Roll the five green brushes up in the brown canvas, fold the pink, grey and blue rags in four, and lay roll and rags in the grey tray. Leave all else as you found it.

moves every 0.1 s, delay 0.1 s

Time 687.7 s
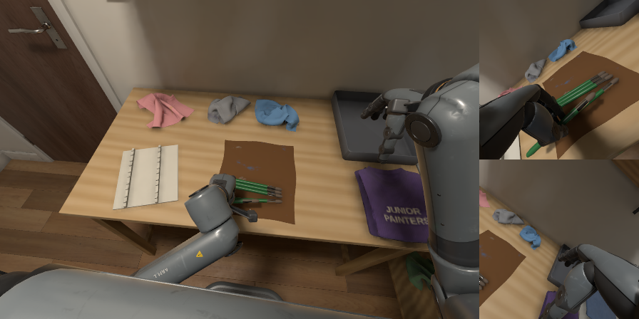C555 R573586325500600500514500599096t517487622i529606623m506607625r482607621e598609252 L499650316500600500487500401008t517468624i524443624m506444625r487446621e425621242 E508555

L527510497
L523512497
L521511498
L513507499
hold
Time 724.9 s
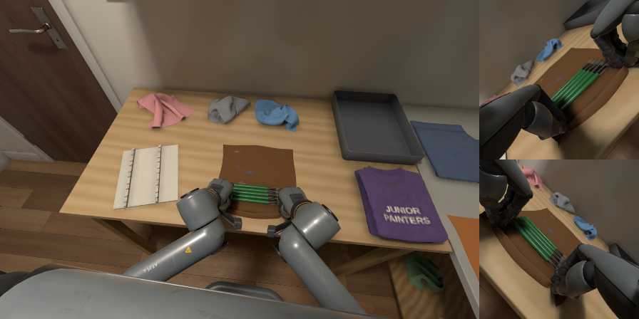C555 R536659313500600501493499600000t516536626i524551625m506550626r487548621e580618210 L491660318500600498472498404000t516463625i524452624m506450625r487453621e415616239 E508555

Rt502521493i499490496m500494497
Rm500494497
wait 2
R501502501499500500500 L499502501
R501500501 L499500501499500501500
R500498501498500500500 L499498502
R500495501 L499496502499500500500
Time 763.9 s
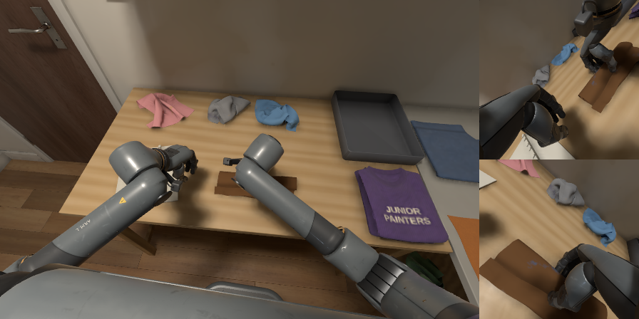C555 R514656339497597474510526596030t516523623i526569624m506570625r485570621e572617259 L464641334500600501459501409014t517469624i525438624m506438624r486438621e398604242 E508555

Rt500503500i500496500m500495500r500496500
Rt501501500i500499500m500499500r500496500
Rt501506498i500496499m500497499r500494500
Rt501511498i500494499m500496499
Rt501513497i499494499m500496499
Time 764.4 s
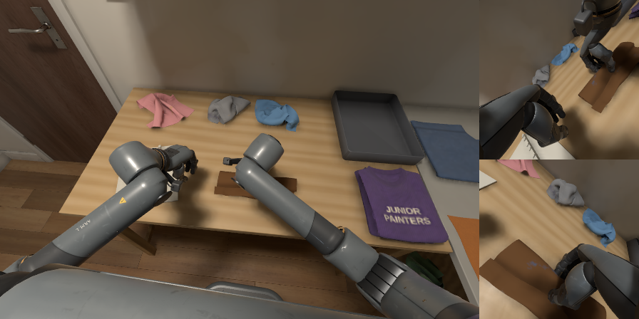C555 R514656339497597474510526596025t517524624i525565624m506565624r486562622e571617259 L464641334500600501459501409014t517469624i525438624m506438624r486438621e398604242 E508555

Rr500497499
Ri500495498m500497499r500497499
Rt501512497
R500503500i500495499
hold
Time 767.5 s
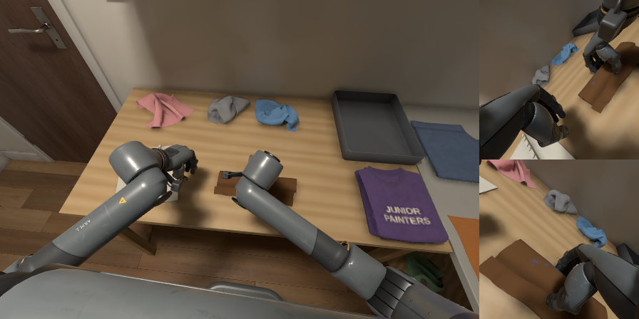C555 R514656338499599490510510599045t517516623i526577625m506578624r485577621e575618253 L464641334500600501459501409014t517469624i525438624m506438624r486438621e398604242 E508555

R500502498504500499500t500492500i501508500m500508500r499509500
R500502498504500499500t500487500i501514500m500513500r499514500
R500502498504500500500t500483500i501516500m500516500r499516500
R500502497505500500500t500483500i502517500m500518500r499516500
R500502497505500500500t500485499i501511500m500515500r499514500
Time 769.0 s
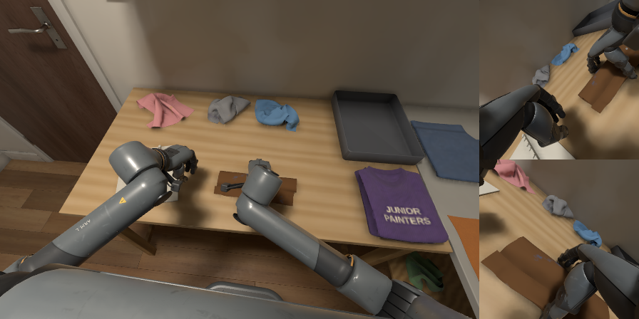C555 R514658335499600500511500599096t516489622i529604624m506605625r482605622e577619248 L464641334500600501459501409014t517469624i525438624m506438624r486438621e398604242 E508555

hold
R500500498
hold
R500500498
hold
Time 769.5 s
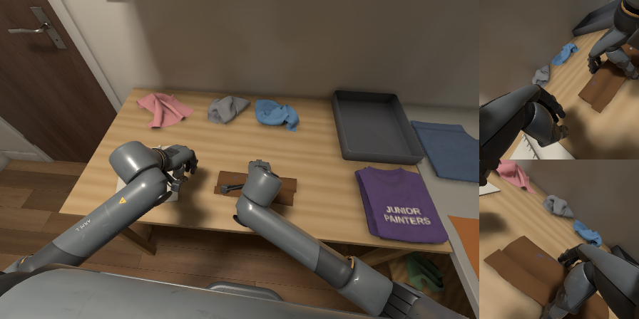C555 R514658334499600500511500599096t516489622i529604624m506605625r482605622e577619247 L464641334500600501459501409014t517469624i525438624m506438624r486438621e398604242 E508555

R500500498
hold
hold
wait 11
R500497502501500499500
R500494504502500499500e503498505
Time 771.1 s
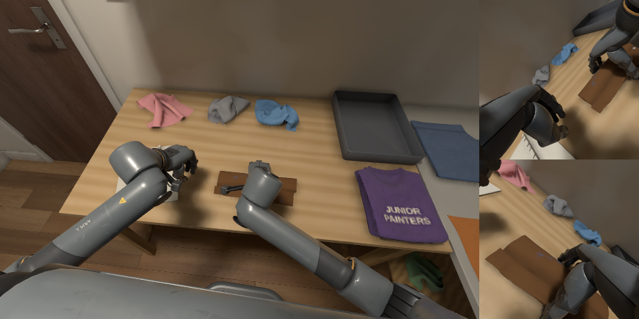C555 R514657334500600501511499599096t516489622i529604624m506605625r482605622e577619247 L464641334500600501459501409014t517469624i525438624m506438624r486438621e398604242 E508555

R500494504502500500500
R501495505502500500500
R502496510502500500500
R502498515
R501500518501500500500
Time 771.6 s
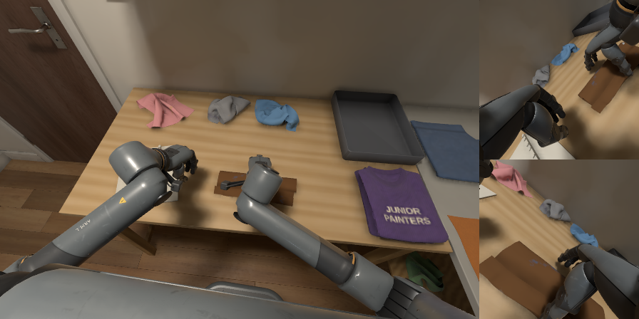C555 R515655339500600504511496599096t516489622i529604624m506605625r482605622e577618251 L464641334500600501459501409014t517469624i525438624m506438624r486438621e398604242 E508555

R501501517
R501502510501500500500
R501503503
R500503500
R500503499
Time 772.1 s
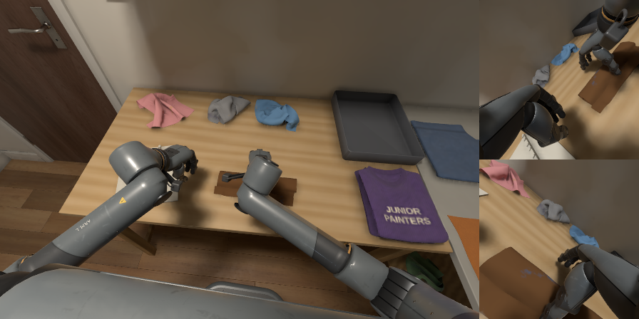C555 R515656344500600505511495599096t516489622i529604624m506605625r482605622e576618253 L464641334500600501459501409014t517469624i525438624m506438624r486438621e398604242 E508555

R500502500
hold
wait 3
R500501500
hold
R500501499
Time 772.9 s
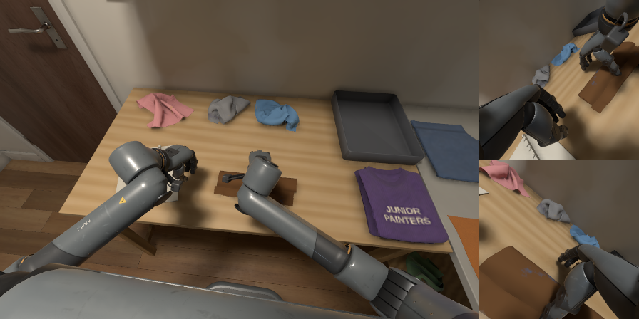C555 R515657344500600505511495599096t516489622i529604624m506605625r482605622e576618253 L464641334500600501459501409014t517469624i525438624m506438624r486438621e398604242 E508555

hold
hold
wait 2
R500501500
hold
hold
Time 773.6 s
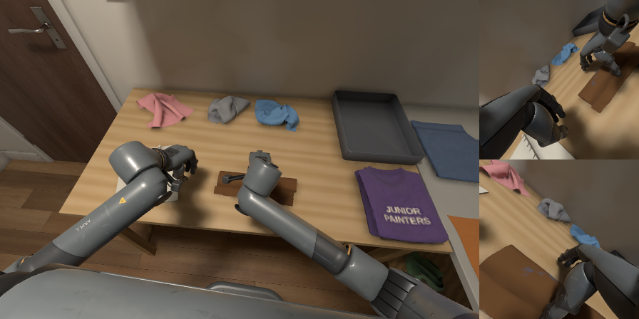C555 R515658344500600505511495599096t516489622i529604624m506605625r482605622e576618253 L464641334500600501459501409014t517469624i525438624m506438624r486438621e398604242 E508555

R500500500
hold
hold
hold
R500501500
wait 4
R500501500
R500502500
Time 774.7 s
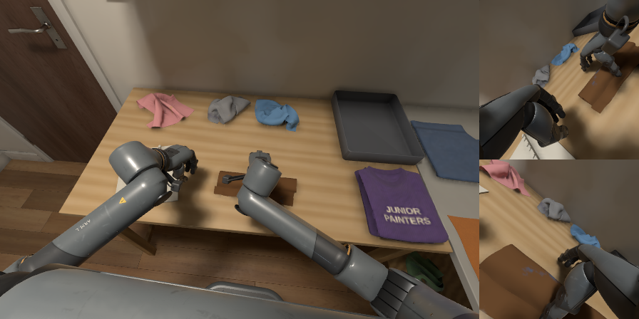C555 R515658344500600505511495599096t516489622i529604624m506605625r482605622e576618253 L464641334500600501459501409014t517469624i525438624m506438624r486438621e398604242 E508555

hold
hold
hold
Rt501500500
hold
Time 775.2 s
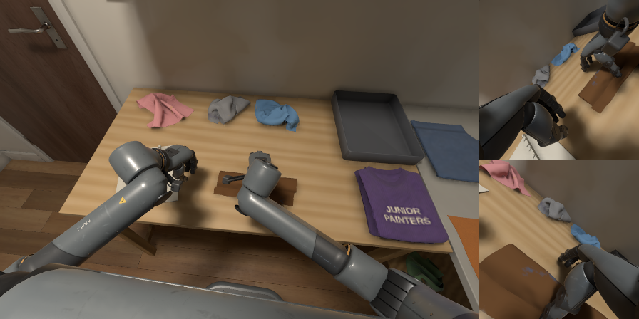C555 R515658344500600505511495599096t516489622i529604624m506605625r482605622e576618253 L464641334500600501459501409014t517469624i525438624m506438624r486438621e398604242 E508555

R500501500
hold
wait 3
R500501498
R500501496
R500501495
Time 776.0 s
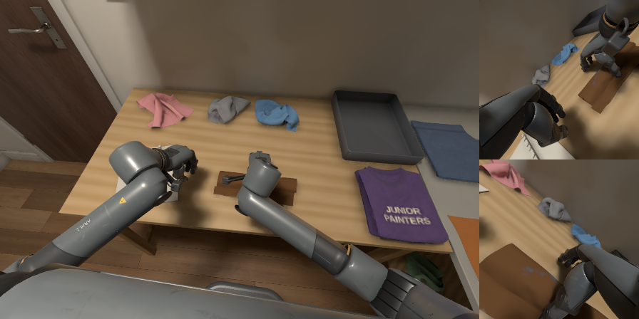C555 R515659343500600505511495599096t517489622i529604624m506605625r482605622e576618252 L464641334500600501459501409014t517469624i525438624m506438624r486438621e398604242 E508555

R500501495
R499501495
R499501495
R499501495
R500501495t500500499
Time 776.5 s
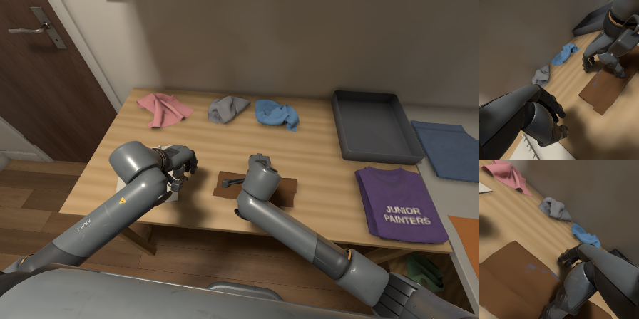C555 R515659341500600505511495599096t517489622i529604624m506605625r482605622e577619250 L464641334500600501459501409014t517469624i525438624m506438624r486438621e398604242 E508555

R500501495
R500501496t500500499
Rt500501500
R500500499
Rt500503501
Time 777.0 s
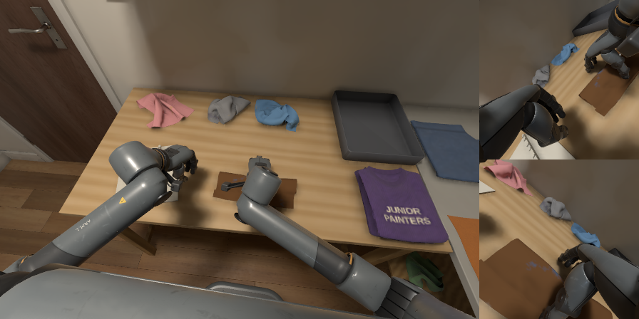C555 R514659339500600505511495599096t517490622i529604624m506605625r482605622e577619249 L464641334500600501459501409014t517469624i525438624m506438624r486438621e398604242 E508555

hold
hold
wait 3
Rt501502500
hold
hold
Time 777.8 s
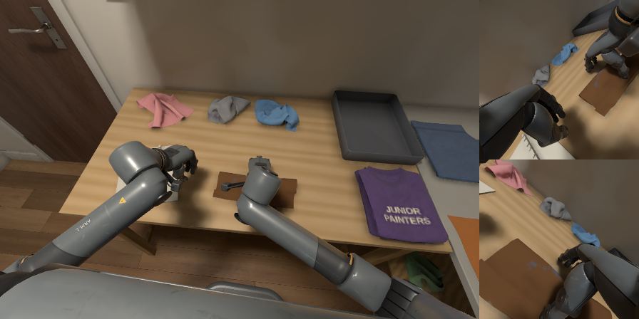C555 R514659339500600505511495599095t518493622i529604624m506605625r482605622e577619249 L464641334500600501459501409014t517469624i525438624m506438624r486438621e398604242 E508555

Rt500502501
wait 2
R500501500
Rt500508502i499494501m500497500r500499499
R500499500t499512501i499488501m500492500r501493499
R500497500500500500500t499514501i499486501m500488500r501489500
R500495501i499488500m500488500r501488500
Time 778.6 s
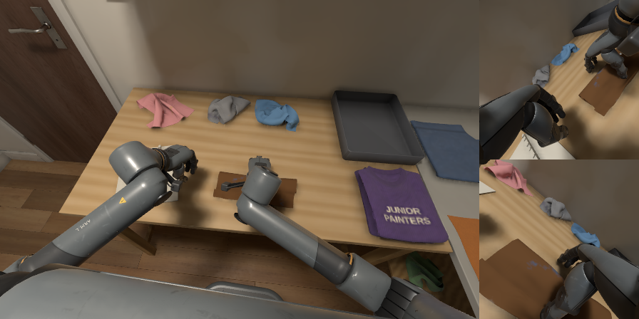C555 R514658339500600505511495599080t517501624i528595625m506600625r483600621e577619249 L464641334500600501459501409014t517469624i525438624m506438624r486438621e398604242 E508555

R500494501500500500500t500501499i500496500m500488500r501488500
R500494500499500500500t500501499i500497500m500495500r500495500
R500494500t500499500i500499500m500501500r500495500
R500494499499500500500t500505500i500496500m500501500r501494500
R500495498498500500500t500501500i500499500m500497500r500498500e502498504
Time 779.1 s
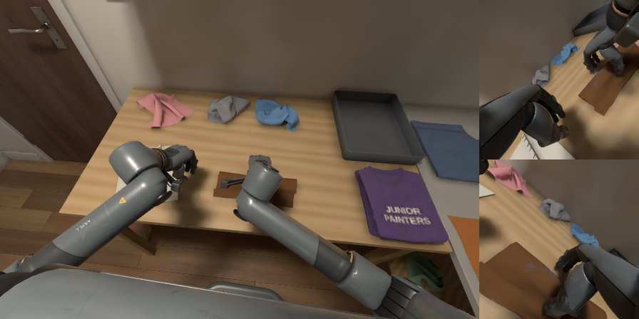C555 R514655339500600503511497599065t517507624i527587625m506589625r484587621e577619250 L464641334500600501459501409014t517469624i525438624m506438624r486438621e398604242 E508555

R499496498498500500500t500503500m500498500
R500496499498500500500t500499500m500497500
R500497499t500499500m500499500
hold
hold
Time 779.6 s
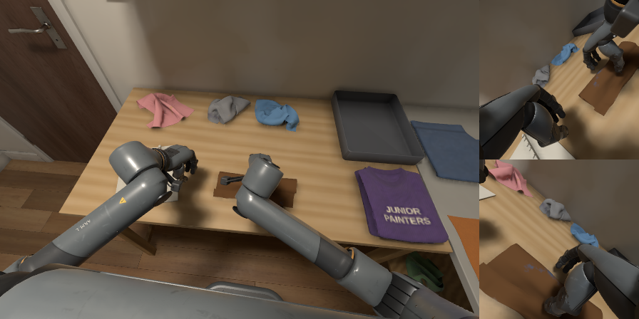C555 R514653338500600500511500599061t517508624i527586625m506586625r484586621e577618251 L464641334500600501459501409014t517469624i525438624m506438624r486438621e398604242 E508555

hold
R500503499
R500506499
R500507498
R500506498
R500505499
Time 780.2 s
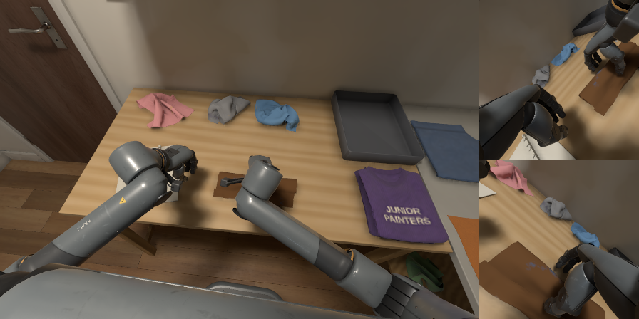C555 R514656337500600500511500599061t517508624i527586625m506586625r484586621e577619250 L464641334500600501459501409014t517469624i525438624m506438624r486438621e398604242 E508555

R500504500
R500504500
R500504500
hold
hold
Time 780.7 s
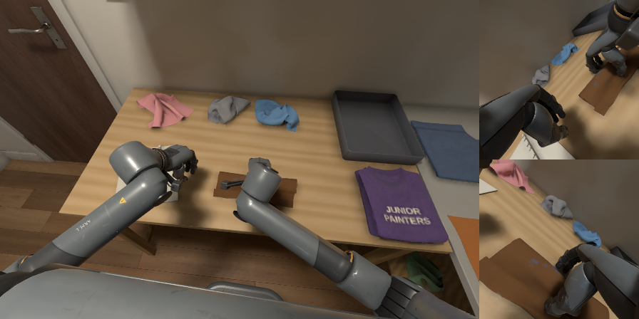C555 R514658337500600500511500599061t517508624i527586625m506586625r484586621e577619250 L464641334500600501459501409014t517469624i525438624m506438624r486438621e398604242 E508555

hold
Rt500505500i500495500m500494500r501494500
Rt500511500i499489500m500489500r501489500
Rt500512500i499489500m500488500r501488500
Rt500511500i499488500m500488500r501488500
Rt500509500i499487500m500488500r501488500
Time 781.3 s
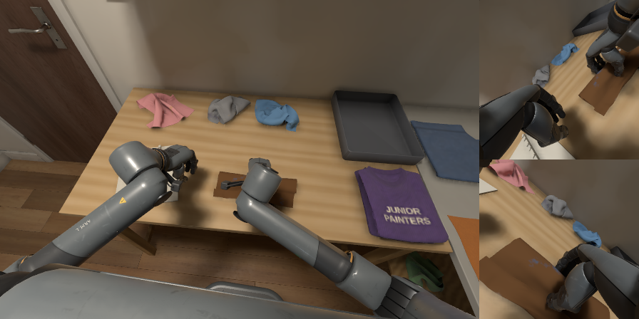C555 R514658337500600500511500599037t517520624i526574625m506573625r485573621e577619250 L464641334500600501459501409014t517469624i525438624m506438624r486438621e398604242 E508555

Rt500509500i499492500m500490500r500495500
Rt500503500i499493500m500494500r500495500
Rt501504499i500495499m500497499r501493500
Rt501510498i499492498m500495498r501492500
Rt501515497i499490497m500495498
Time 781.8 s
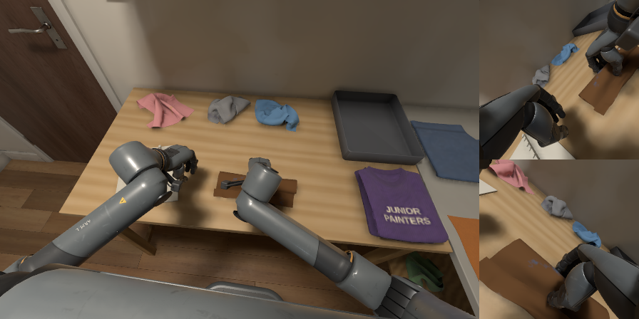C555 R514658337500600501511499599032t517519624i525567625m506567625r486564622e577619250 L464641334500600501459501409014t517469624i525438624m506438624r486438621e398604242 E508555

Rt501516497m500495499r500496499
R500502499i499492498m500496499r500496498
Rt501510498i500495499m500498499
Rr500497499
Rr500498499
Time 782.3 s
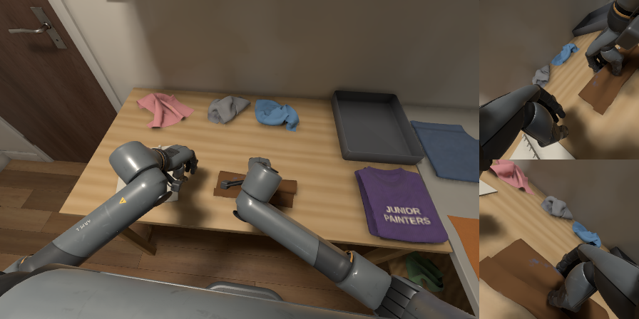C555 R514657337500600501511499599028t516521624i525565625m506565624r486562621e577619250 L464641334500600501459501409014t517469624i525438624m506438624r486438621e398604242 E508555

Rt501510499
hold
Rr500499500
hold
hold
Rr500498499
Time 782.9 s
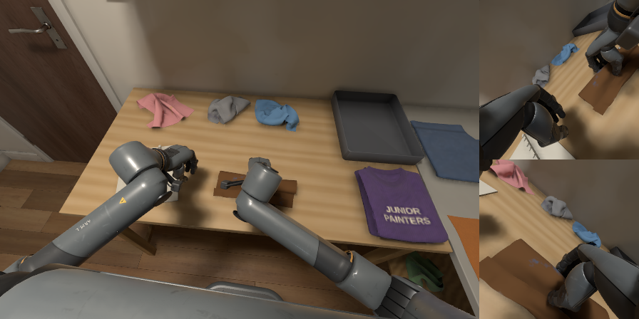C555 R514657337500600501511499599028t516521624i525566625m506565624r486562621e577619250 L464641334500600501459501409014t517469624i525438624m506438624r486438621e398604242 E508555

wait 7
R500501500499500500500
R500499500498500500500
R500498500498500500500i499494499r500499500
R500496500498500500500
R500495500t501511498i499493498m500497499
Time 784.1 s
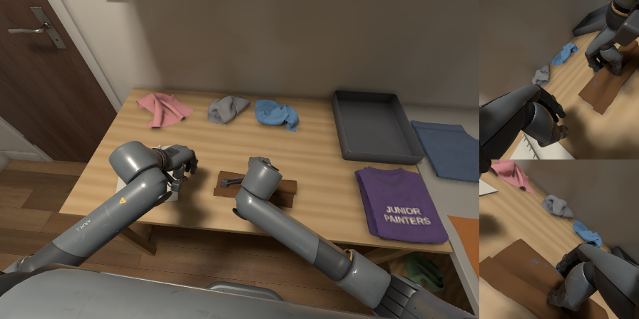C555 R514656337500600498511503599026t517522624i525565625m506565624r486563621e576619251 L464641334500600501459501409014t517469624i525438624m506438624r486438621e398604242 E508555

R500494500499500500500t501512498i499492498r500498499
R500493500497500501500t501513497m500496499
R500491499496500501500t501514497
R500490499496500500500i499492498
R500491499495500500500
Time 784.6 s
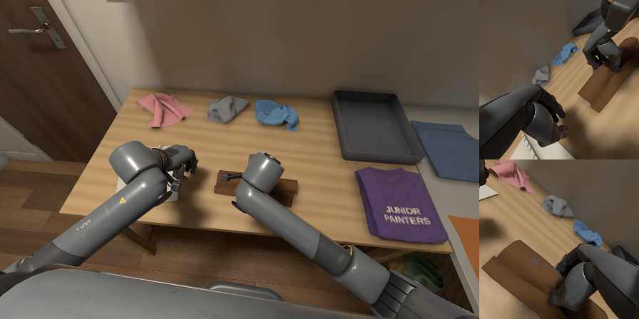C555 R514652336499600492510508599025t517523624i525564625m506564624r486562621e575618252 L464641334500600501459501409014t517469624i525438624m506438624r486438621e398604242 E508555

R500491499495500500500
R500492500496500500500
R500495500
R500498500499500500500
hold
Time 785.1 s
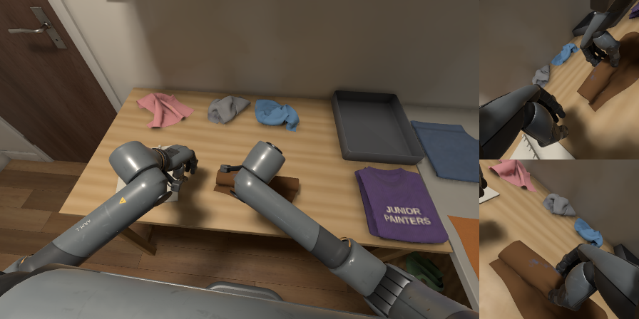C555 R514649336499599486510514599025t517523624i525564625m506564624r486562621e574618255 L464641334500600501459501409014t517469624i525438624m506438624r486438621e398604242 E508555

hold
hold
hold
R503494500497498500500
R505489501494495501500
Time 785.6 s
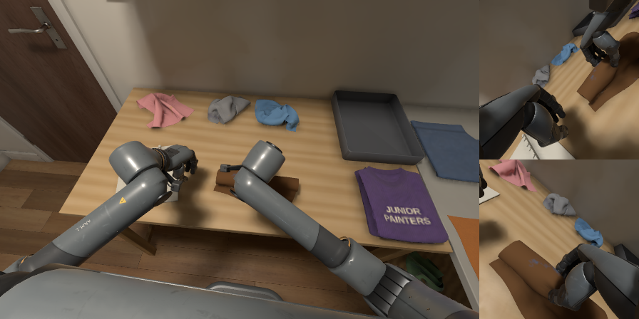C555 R514648336499599484509516598025t517523624i525564625m506564624r486562621e574618255 L464641334500600501459501409014t517469624i525438624m506438624r486438621e398604242 E508555

R505487502492494501500
R505486502492494500500
R504486502492494500500
R504488501493494500500i499492498
R506492500495492500500
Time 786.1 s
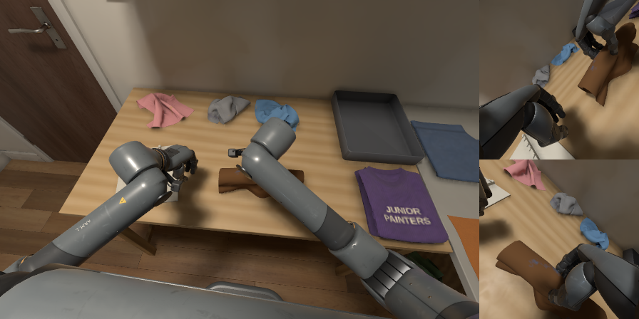C555 R517641336501595470497530595025t517523624i525564625m506564624r486562621e574615261 L464641334500600501459501409014t517469624i525438624m506438624r486438621e398604242 E508555

R509495500497489499500
R511496500498488499500m500496499
R510497500498488499500
R510498500497488499500
R510498500497489499500t501514497i499492498
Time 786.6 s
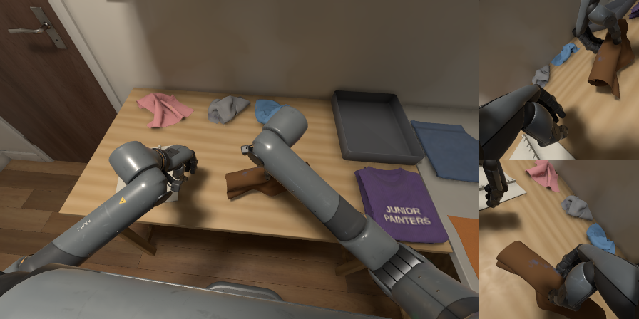C555 R523639336510594467477535591024t517523624i525564625m506564625r486563621e578613264 L464641334500600501459501409014t517469624i525438624m506438624r486438621e398604242 E508555

R509497499498489499500e512494504
R510497499498488499500
R510497499498488499500
R510497499498489499500
R509497499498489499500
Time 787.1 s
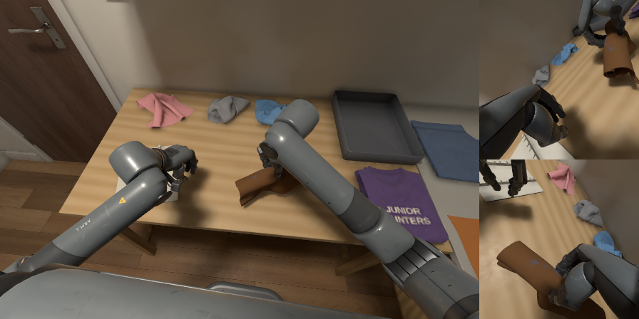C555 R528638336519592466458539582024t517523624i525564625m506564625r486562621e584610265 L464641334500600501459501409014t517469624i525438624m506438624r486438621e398604242 E508555

R510497500497488499500
R510498500497488499500
R510498499498488499500
R510497499498489499500
R510497499498489499500
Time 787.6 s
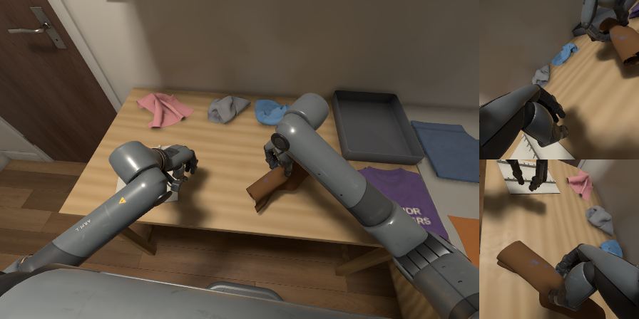C555 R534636335528590468442543569024t517523624i525564625m506564625r486562621e588607267 L464641334500600501459501409014t517469624i525438624m506438624r486438621e398604242 E508555

R510499499498488499500
R510500498499487499500
R511500498499487499500
R511501498499487499500
R510501498499487499500
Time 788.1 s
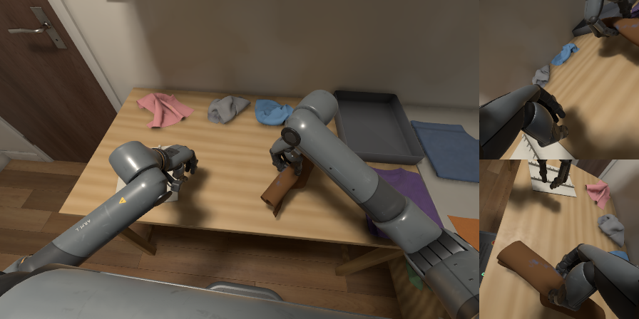C555 R540636335537589474427545552024t517523624i525564625m506564625r486562621e592604267 L464641334500600501459501409014t517469624i525438624m506438624r486438621e398604242 E508555

R510501498500487498500
R510500498500488498500
R511501498499488499500
R511501498499487499500
R511501498499487499500
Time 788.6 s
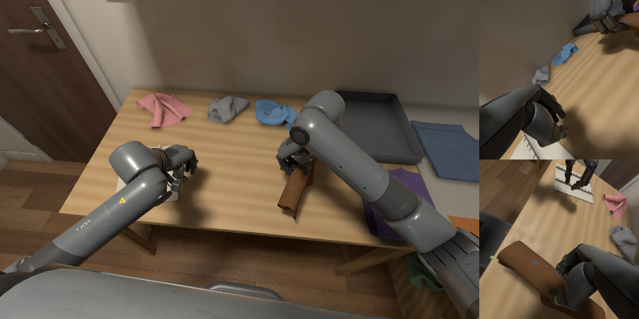C555 R546637334544588483418548532024t517523624i525564625m506564625r486562621e597601267 L464641334500600501459501409014t517469624i525438624m506438624r486438621e398604242 E508555

R510500498499487499500
R510500498499488498500
R511501498499488498500
R510501498500488499500
R506500499500492500500
